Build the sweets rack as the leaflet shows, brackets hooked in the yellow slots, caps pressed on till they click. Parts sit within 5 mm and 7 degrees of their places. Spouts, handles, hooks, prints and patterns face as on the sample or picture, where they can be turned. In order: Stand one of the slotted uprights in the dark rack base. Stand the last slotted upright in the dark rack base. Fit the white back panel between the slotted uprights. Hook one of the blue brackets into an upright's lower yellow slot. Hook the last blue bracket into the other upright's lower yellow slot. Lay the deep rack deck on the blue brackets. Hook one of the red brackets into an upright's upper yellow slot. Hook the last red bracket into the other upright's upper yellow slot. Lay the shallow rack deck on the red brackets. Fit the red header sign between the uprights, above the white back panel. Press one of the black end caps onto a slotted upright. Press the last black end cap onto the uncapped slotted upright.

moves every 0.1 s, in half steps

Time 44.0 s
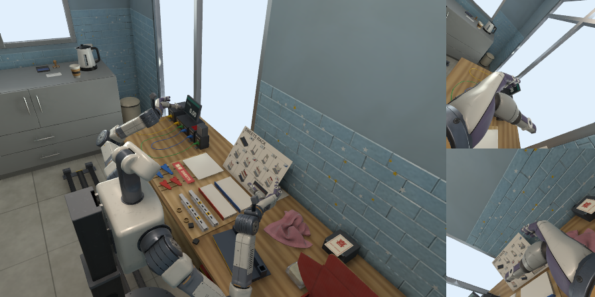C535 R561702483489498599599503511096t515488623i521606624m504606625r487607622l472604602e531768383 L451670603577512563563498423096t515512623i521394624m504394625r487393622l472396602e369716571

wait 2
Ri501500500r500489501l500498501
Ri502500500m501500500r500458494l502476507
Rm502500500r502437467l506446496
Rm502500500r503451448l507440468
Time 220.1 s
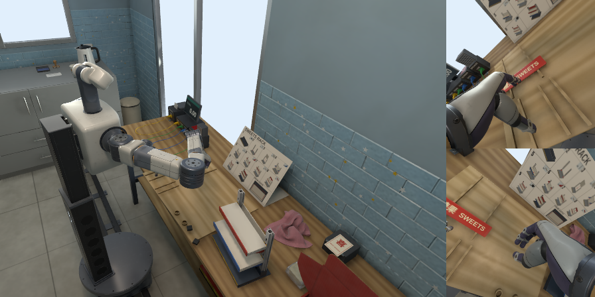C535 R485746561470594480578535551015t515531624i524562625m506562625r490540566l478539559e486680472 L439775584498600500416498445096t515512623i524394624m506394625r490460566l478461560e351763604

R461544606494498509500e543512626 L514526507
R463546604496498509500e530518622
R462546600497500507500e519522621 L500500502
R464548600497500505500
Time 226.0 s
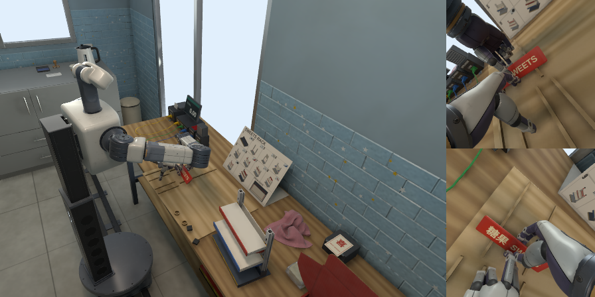C535 R462778599459588474574548547016t514532624i524563625m506563625r490540566l478539559e490699525 L443784587499600499416498446096t515512623i524394624m506394625r490460566l478461560e350763606

hold
Lm501500500
hold
Rt501499500
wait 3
Rt502509500i498496500m498494499
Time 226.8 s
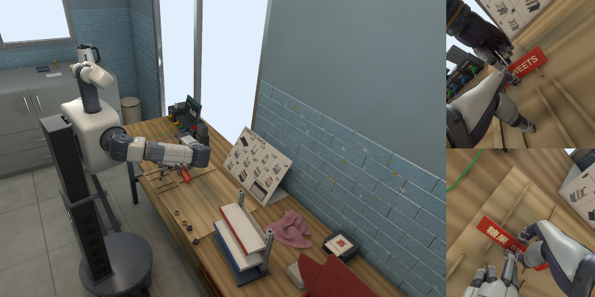C535 R462778599459587474574548547015t514532624i524562626m506562625r490540566l478539559e490698524 L443784587499600499416498446096t515512623i524394624m506394625r490460566l478461560e349762606

Rt503513497i497492497m498492496
Rt503514496i498492497m499492496
Rt502512496i499492497m500492496
Rt502514496i499492497m500492496
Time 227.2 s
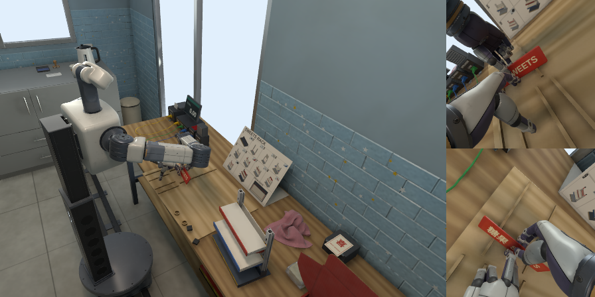C535 R462778599459587474574548547000t517541623i521556624m505555622r490540566l478539559e490698524 L443784587499600499416498446096t515512623i524394624m507394625r490460566l478461560e349762606

Rt502515495
Rt502516494
Rm500493496
hold
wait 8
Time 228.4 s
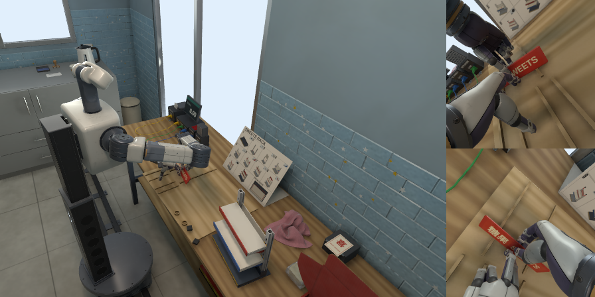C535 R462778599459587474574548547000t517542623i521556624m503555622r490540566l478539559e490698524 L443784587499600499416498446096t515512623i524394624m507394625r490460566l478461560e349762606

R505478503 L485482495t500494502i500505502m500504500
R513452505 L468462493t500484502i500517502m500512500
R523426495 L457440507500502500500t500485501i500515501m500512500
R532414477 L454430534498506500500i500509499m500512500e487498533
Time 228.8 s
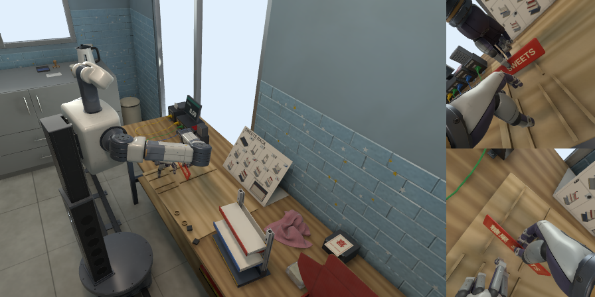C535 R464770599459587474574548547000t517542623i521557624m504554622r490540566l478539559e491694523 L437778587499600499416498446077t515498625i524409626m507404625r490460566l478461560e347763606

R543420450498502498500e515450437 L469432566496514499500t500497500i500497500m500503500e488490560
R548434428e513454417 L486442591493520497500i500501500m500504500e486484577
R550448416498502498500e507466407 L499450602492522493500i500502500m500502500
R550450410e500472396 L502454608494522491500
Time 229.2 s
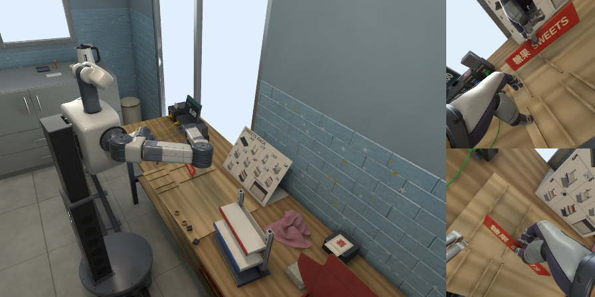C535 R474756586460588474575548546000t517542623i521557624m504554621r490540566l478539559e494685507 L434765603501600495410498457070t515496625i524410626m507410625r490460566l478461560e344760620

R548450410497500496500e495470399 L500458606496520489500
R550450410497500496500e488470402 L496458609499516484500
R551450412 L495462609500512482500
R551450412500502498500 L493464610501508477500
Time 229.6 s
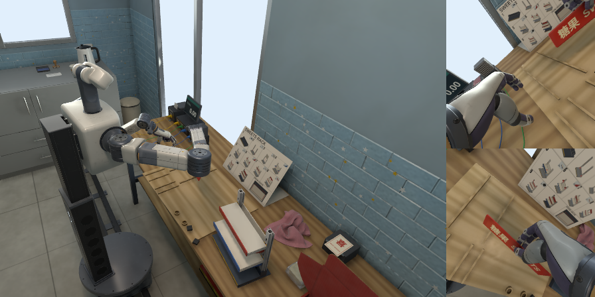C535 R484746568462588473576547545000t517542623i521557624m504554621r490540566l478539559e491680487 L434757625510599493405507468070t515495625i524411626m507411625r490460566l478461560e336754634

R551450412499502496500 L492468608503506475500
R551450414 L490470606506504472500
R551452412499500496500 L488472609510502471500
R551452412501500496500 L486476607512500469500
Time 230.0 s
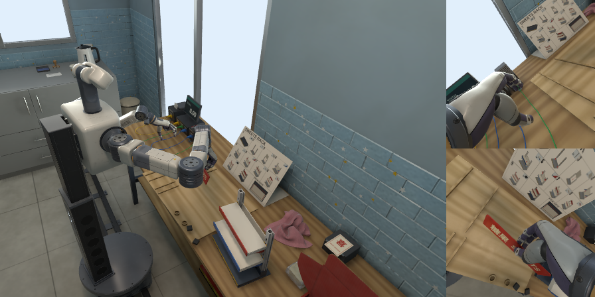C535 R494736550463589474578545545000t517542623i521557624m504554621r490540566l478539559e484678468 L433750647528596496407526472070t515495625i524411626m507411625r490460566l478461560e323748642

R552452409501500494500 L486476609513498467500
R553452413 L485478605513496467500
R555454411501500494500 L486480599513494467500
R555454413501500494500 L488484586512496471500e465490497
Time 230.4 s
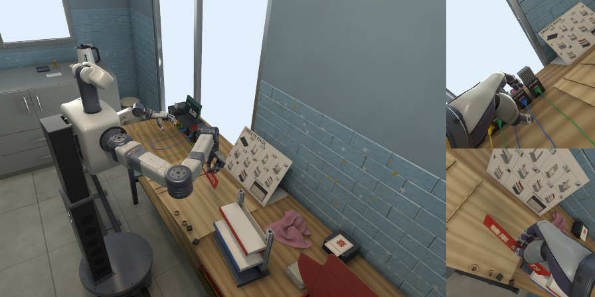C535 R505726532467591475579541545000t517542623i521557624m504554621r490540566l478539559e475678454 L431745669549587505417549474070t515495625i524411626m507411625r490460566l478461560e311744644

R557456412501500494500 L490488570511496475500e475490499
R555456413503500493500 L492490551508496482500e482490504
R557456412505500493500 L496494529506498491500e490494502
R557456410505500493500 Le498500500
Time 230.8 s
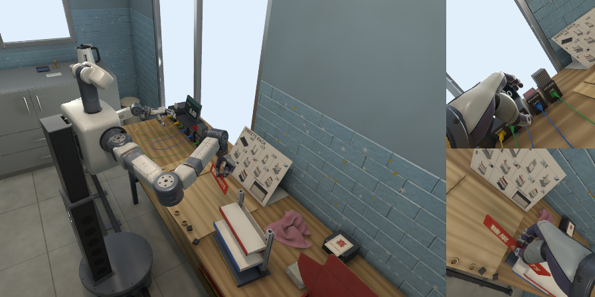C535 R516717514471593477581537546000t517542623i521557624m504554621r490540566l478539559e467679445 L429743680560579511424561476070t515495625i524411626m507411625r490460566l478461560e308742644

R559458412504500491500
R557460412504500491500
R561460411506498491500
R561460411508498488500
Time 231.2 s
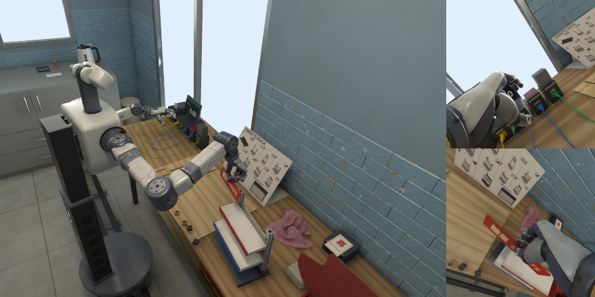C535 R528709496476595481583530547000t517542623i521557624m504554621r490540566l478539559e462680441 L430743680560579511424561476070t515495625i524411626m507411625r490460566l478461560e308742644

R561462413510498488500
R563464413509498486500e495508497
R568468414511498485500 Le500500500
R568470416513498483500
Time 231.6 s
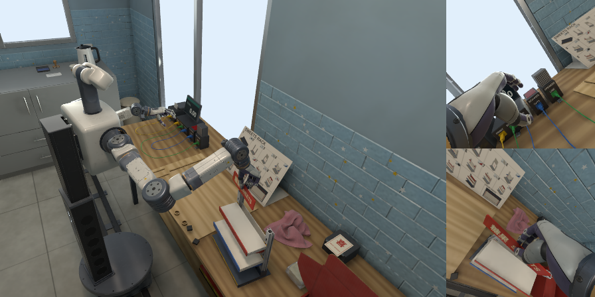C535 R541702478486598488584519550000t517542623i521557624m504554621r490540566l478539559e460681440 L430743680560579511424561476070t515495625i524411626m507411625r490460566l478461560e308742644

R563478423513498483500
R553492434511498485500
R536514456508498490500e502508502 Le500500500
R518532480
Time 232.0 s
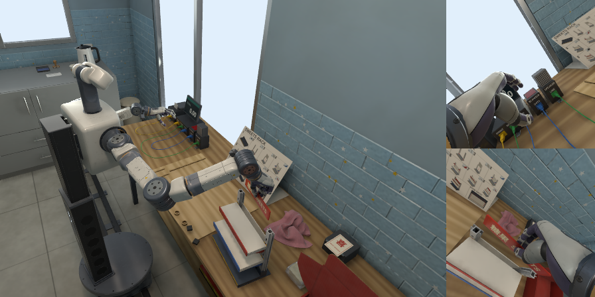C535 R552700465495600496585507553000t517542623i521557624m504554621r490540566l478539559e461680441 L430743680560579511424561476070t515495625i524411626m507411625r490460566l478461560e308742644

R505528495502500498500
hold
hold
hold
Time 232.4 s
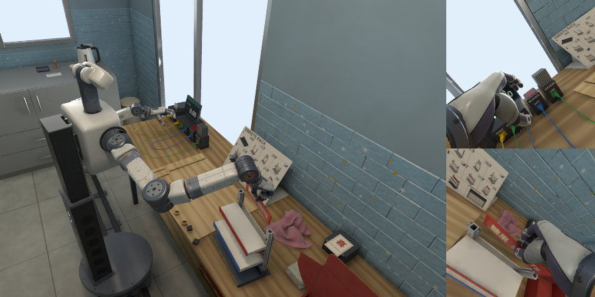C535 R553704464496600496585505553000t517542623i521557624m504554621r490540566l478539559e460682440 L430743680560579511424561476070t515495625i524411626m507411625r490460566l478461560e308742644

hold
R498506498502496500500
R495512497504490497500
R495516495504488497500
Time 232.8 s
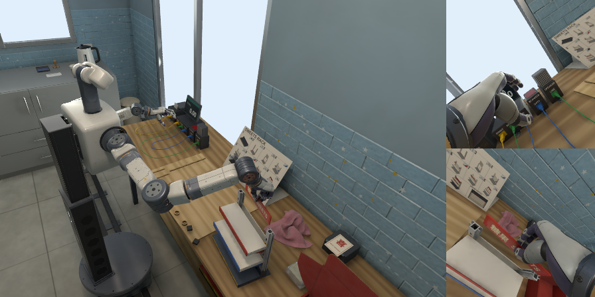C535 R553705464497600497583504555000t517542623i521557624m504554621r490540566l478539559e460682439 L430743680560579511424561476070t515495625i524411626m507411625r490460566l478461560e308742644

R495514497504488499500
R498508498
hold
hold
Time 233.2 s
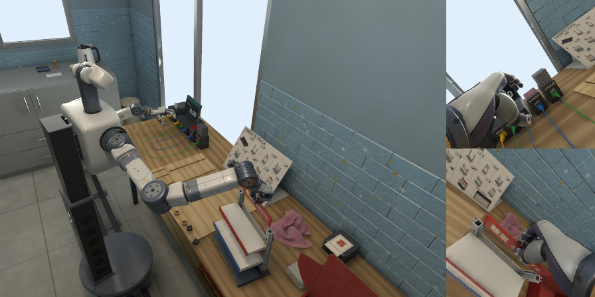C535 R552707464497600499580503560000t517542623i521557624m504554621r490540566l478539559e459682439 L430743680560579511424561476070t515495625i524411626m507411625r490460566l478461560e308742644

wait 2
R500500500
R500504500
R500510500
R500512500500498500500
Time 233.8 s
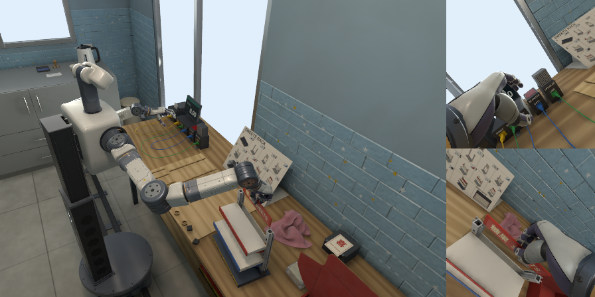C535 R552708464497600499580503560000t517542623i521557624m504554621r490540566l478539559e459682439 L430743680560579511424561476070t515495625i524411626m507411625r490460566l478461560e308742644

R500512500
R500512500
R500512500
R498512500
